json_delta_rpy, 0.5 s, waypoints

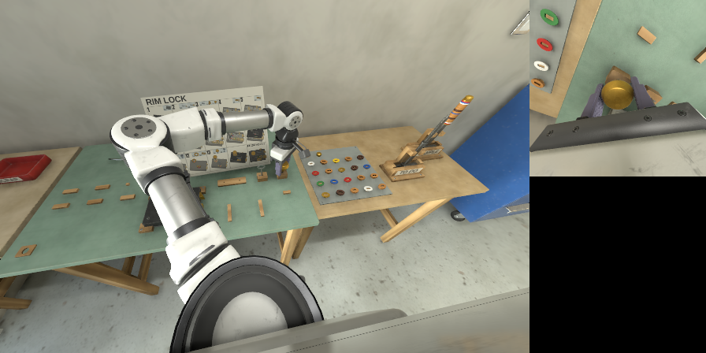R 693 -161 46, 1 0 -100, -70 71 0, 45. Base. Head -10 50. Camera 246 -13 548, 63 -11 -77, -17 -99 0

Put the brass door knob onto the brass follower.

{"arm": {"position": {"x": -0.4, "y": 0.5, "z": 31.6}, "rotation": {"roll": -0.1, "pitch": 0.4, "yaw": -0.4}, "grip": 0.32}, "base": {"forward": 0.1, "left": 0.2, "turn_left": 0.0}, "head": {"pan": -0.1, "tilt": 0.0}}
